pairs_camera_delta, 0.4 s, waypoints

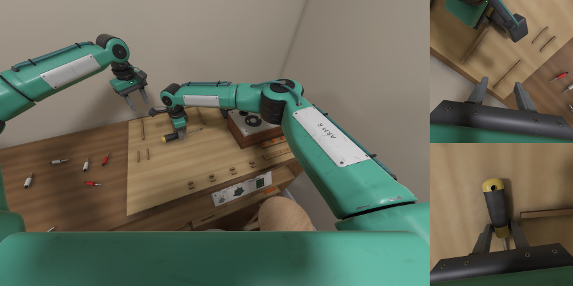R -169 -41 695, -6 66 75, -42 -70 58, 38. L -322 -165 614, 0 64 77, -62 60 -50, 52. Base. Head 0 50. Camera 538, 0 -63 -77

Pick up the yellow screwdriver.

R: position x=+0 y=-2 z=-2 rotation rx=+0.0 ry=+0.8 rz=+0.0 grip=-38 | L: position x=+0 y=+0 z=+0 rotation rx=-0.5 ry=-0.2 rz=+0.2 | base forward=+0 left=+0 turn_left=+0.0
